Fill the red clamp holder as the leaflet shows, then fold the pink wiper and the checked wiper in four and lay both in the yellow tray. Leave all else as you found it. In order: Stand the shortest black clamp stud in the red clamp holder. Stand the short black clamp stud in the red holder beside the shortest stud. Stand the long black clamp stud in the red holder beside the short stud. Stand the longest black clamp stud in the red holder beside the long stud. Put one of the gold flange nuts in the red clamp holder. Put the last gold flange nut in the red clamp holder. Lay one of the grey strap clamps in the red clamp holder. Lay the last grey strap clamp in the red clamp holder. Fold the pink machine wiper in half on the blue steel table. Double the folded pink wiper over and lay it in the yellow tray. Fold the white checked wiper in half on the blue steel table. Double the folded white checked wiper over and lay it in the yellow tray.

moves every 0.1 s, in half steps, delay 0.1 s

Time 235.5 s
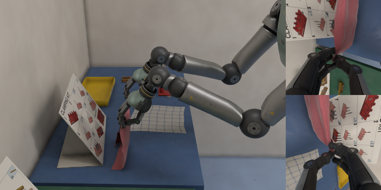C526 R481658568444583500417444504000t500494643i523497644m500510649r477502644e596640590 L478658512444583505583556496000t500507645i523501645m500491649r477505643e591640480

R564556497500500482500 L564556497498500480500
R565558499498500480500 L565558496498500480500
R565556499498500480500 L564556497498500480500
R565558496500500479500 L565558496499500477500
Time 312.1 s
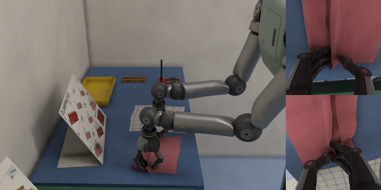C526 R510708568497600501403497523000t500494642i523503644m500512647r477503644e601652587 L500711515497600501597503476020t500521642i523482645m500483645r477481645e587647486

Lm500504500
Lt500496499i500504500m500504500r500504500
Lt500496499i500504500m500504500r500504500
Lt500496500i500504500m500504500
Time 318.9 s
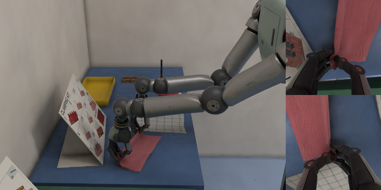C526 R488704575490599499407491535000t500495643i523502644m500512648r477501644e585644586 L469704524489599503593511465000t500509642i523499644m500492647r477499644e560624495

hold
hold
hold
hold
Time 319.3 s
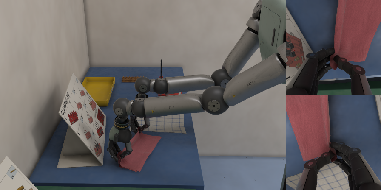C526 R488704575489599499407490535000t500495643i523502644m500512648r477501644e585644586 L469704524489599504593512465000t500509642i523499644m500492647r477499644e560624495

R501500502
hold
hold
hold
R502496499t500505497i500502500m500492497r500503501 L502496499t500496498i500498500m500506497r500497500
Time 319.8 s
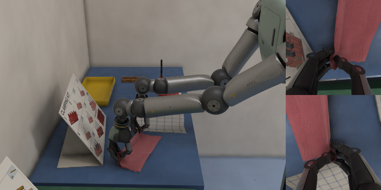C526 R488704575489599499407490535000t500495643i523502644m500512648r477501644e585644586 L469704524489599504593512465000t500509642i523499644m500492647r477499644e560624495

R500494500t500490501i500515502m500505499r500515503 L502494499t500509502i500485503m500492500r500484503
R498494501t500474502i500527503m500519500r500524503 L500492500t500523503i500477503m500477501r500477503
R498494501t500468502i500524502m500518500r500527502 Lt500526502i500473502m500479500r500473502
R498494501t500475501i500522500m500517500 L501494502t500522501m500478499
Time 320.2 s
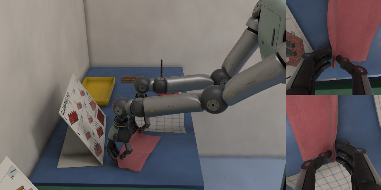C526 R487703575489599499407490535021t500482645i523519647m500521647r477517647e585644586 L468703524489599504593512465022t500520645i523484647m500480647r477483647e559624495

R497492500m500511499r500515499 L500492500i500484499m500488499r500485499
R493482501 L496480501r500491500
R490474501500498500500t500497500i500504500 L494472500500502500500m500497500
R493476495500488500500r500502500 L508470488498510501500i500498500
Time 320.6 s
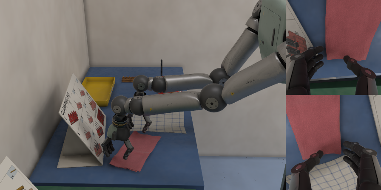C526 R486701575489599499407490535053t500464645i523535646m500535647r477535646e583643586 L467701525489599504593512465053t500537645i523465646m500465646r477465647e558622495

R500482484502474499500 L530474471494518502500
R502484472503460500500 L556476451493530504500
R504486462504450502500 L569474437490538504500
R507488459503446500500 L576474429489542502500
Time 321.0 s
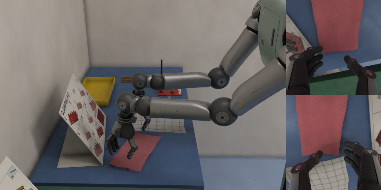C526 R485697571490599498401490513055t500463645i523536647m500536647r477536646e582642585 L474695517487599501585512449055t500537645i523464646m500465646r477464647e567633489

R504490459503444500500 L576474429487544503500
R503492460503442500500 L575476431486544502500
R504494462503442500500 L575478437486546499500
R505498464503442497500 L574482448486548499500
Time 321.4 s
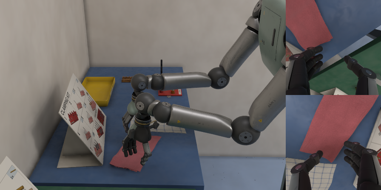C526 R486695562491600497405490470055t500463645i523536647m500536647r477536646e580641583 L490689502484599496564508423055t500537645i523464646m500464646r477464647e583646480

R504504465503442497500 L575488461486550499500
R502506466503444497500 L573492474487552498500
R502510466505444496500 L572494479487554498500
R501510467505444496500 L572494482486554499500
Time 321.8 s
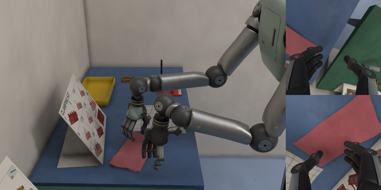C526 R486697554494600497427494432055t500463645i523536647m500536647r477536646e577638580 L506687494482598493529499404055t500537645i523464646m500464646r477464647e598653479

R502512469503446495500 L572496482486554499500
R503516470502452496500 L572498485487552498500
R503522476500460497500 L570500489489548496500
R502530487500478497500 L564504497490538498500
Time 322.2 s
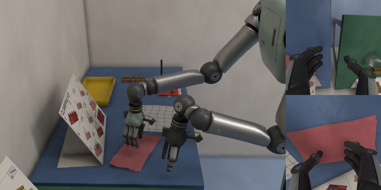C526 R486701547499600498459498409055t500463645i523536647m500536646r477536646e571633578 L522687490479597491489489401055t500537645i523464646m500464646r477464647e614656480

R502532499500494500500 L551506503494528500500
R501522502 L530504503497516500500
hold
hold
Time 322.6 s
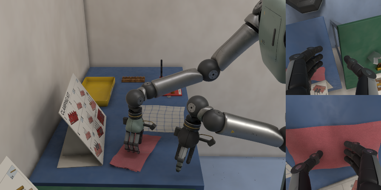C526 R486706546500600498465498407055t500463645i523536647m500536646r477536646e568630578 L530688490477597491472485405055t500537645i523464646m500464646r477464647e624656481

hold
hold
hold
R506496500
R506496500 L503500503
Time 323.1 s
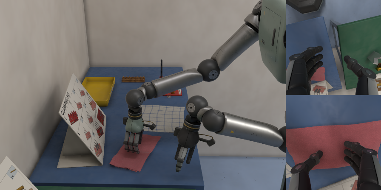C526 R486706546499600498464498407055t500463645i523536647m500536646r477536646e568630578 L530688490478597491472485405055t500537645i523464646m500464646r477464647e624656481

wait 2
L503498500
hold
R503500500
R503506500
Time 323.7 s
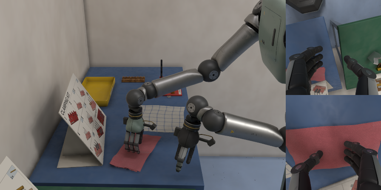C526 R486706546499600498464498407055t500463645i523536647m500536646r477536646e568630578 L530688490478597491472485405055t500537645i523464646m500464646r477464647e624656481

R503510500498498501500
R503512500
R503512500
R503510500
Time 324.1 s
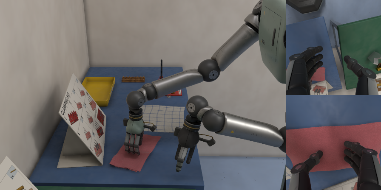C526 R486709546499600498465498406055t500463645i523536647m500536646r477536646e568630578 L530688490478597491472485405055t500537645i523464646m500464646r477464647e624656481

R503510500
R504512502
R504512502
hold
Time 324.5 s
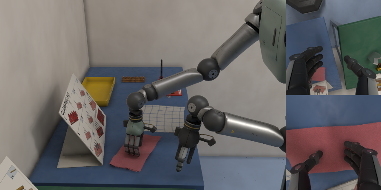C526 R486709546499600498465498406055t500462645i523536647m500536646r477536646e567629578 L531688490478597491472485405055t500537645i523464646m500464646r477464647e624656481

hold
Rm500501500
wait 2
Rt500503500i500497500m500497500r500497500
Rt500507500i500493500m500493500r500493500
Rt500510500i500490500m500490500r500490500
Rt500512500i500488500m500488500r500488500
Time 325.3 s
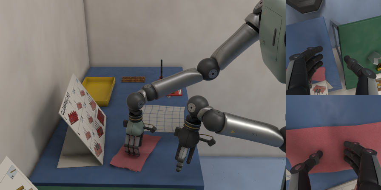C526 R486710546499600499465498406053t500463645i523534646m500534646r477534646e567628578 L531688490478597491472485405055t500537645i523464646m500464646r477464647e624656481

Rt500511500i500495500m500495500r500495500
Rt500504500i500495500m500496500r500495500
Rt500504500m500497500r500497500
Rt500500501i500500501m500500501r500500501
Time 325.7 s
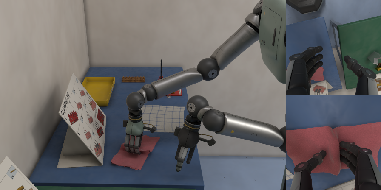C526 R486710546499600498465498406033t500473644i523524646m500524646r477524646e567628578 L531688490478597491472485405055t500537645i523464646m500464646r477464647e624656481

Rt500505500i500498500m500498500r500498500
Rt500510498i500495499m500496499r500496499
Rt500513496i500493498m500494498r500494498
R507512502t500512497m500494499r500494499
R505512503i500495499m500495499r500495499
